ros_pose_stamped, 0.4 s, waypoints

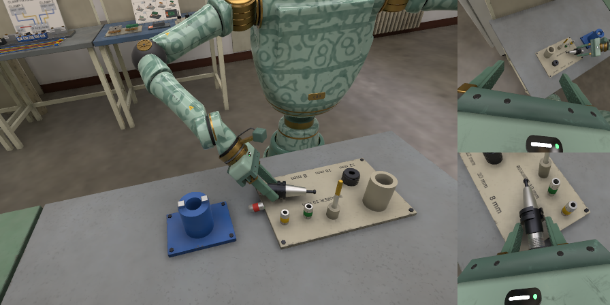R 510 -235 885, 32 62 -72, 95 -24 22, 46. L 437 225 1224, 56 -38 -73, -55 -84 2, 110. Base. Camera 943 -342 1363, -78 2 -62, 9 99 -9
right_pose: {position: {x: 0.5102, y: -0.2348, z: 0.8847}, orientation: {x: -0.706, y: -0.601, z: -0.347, w: 0.143}}
right_gripper: {position: 0.0457}
left_pose: {position: {x: 0.4368, y: 0.2248, z: 1.2235}, orientation: {x: 0.893, y: -0.262, z: 0.349, w: 0.112}}
left_gripper: {position: 0.1100}
base: {forward: 0.0000, left: 0.0000, turn_left: 0.000}

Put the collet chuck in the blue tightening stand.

right_pose: {position: {x: 0.5105, y: -0.2348, z: 0.8843}, orientation: {x: -0.706, y: -0.601, z: -0.347, w: 0.142}}
right_gripper: {position: 0.0557}
left_pose: {position: {x: 0.4367, y: 0.2246, z: 1.2238}, orientation: {x: 0.893, y: -0.262, z: 0.349, w: 0.111}}
base: {forward: 0.0001, left: 0.0000, turn_left: 0.000}
